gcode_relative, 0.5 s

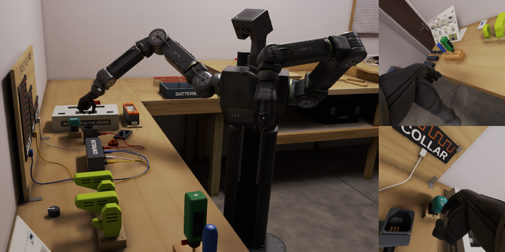R 104 -756 119, 0 1 -100, 5 -100 -1, 6, tips 15 26 91, 15 53 92, 5 37 62, -9 34 55, -18 33 50. L 542 52 303, 0 0 -100, -100 0 0, 81, tips 13 10 103, 18 -89 104, 3 -90 105, -11 -90 102, -24 -88 86. Base. Camera 1647 107 628, -93 -22 -31, -25 97 3

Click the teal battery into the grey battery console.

T1 G91 G1 X-3.4 Y-45.0 Z0.2 A0.0 B0.3 C18.4 S6.6
